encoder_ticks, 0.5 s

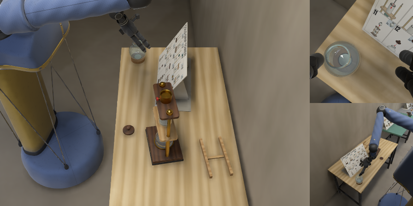R joints 105 -10 -117 122 -53 -30 -99, 493 289 186, 33 34 -88, 71 -70 -1, 122, tips 0 -73 177, 15 71 178, -15 71 178. Torso joints 732. Base. Camera 924 -1182 1421, -15 64 -75, 97 23 1
3240,1939,721,3436,1443,1705,920,122,0,-73,177,15,71,178,-15,71,178,732,0,0,2048

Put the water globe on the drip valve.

3175,1878,731,3388,1393,1660,944,122,0,-73,177,15,72,179,-15,71,178,733,0,0,2048
